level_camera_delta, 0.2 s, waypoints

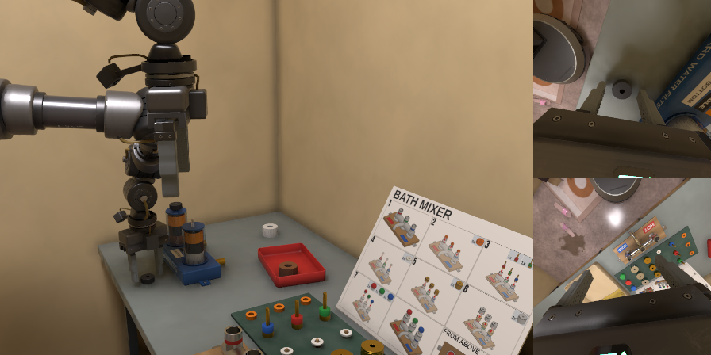R -125 196 717, 0 100 0, -3 0 100, 110. L -310 596 1253, 0 100 0, 77 0 64, 56. Base. Camera 623, -1 27 96, 100 2 0

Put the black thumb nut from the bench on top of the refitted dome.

R500500500 L500512500500500500500 B500500500
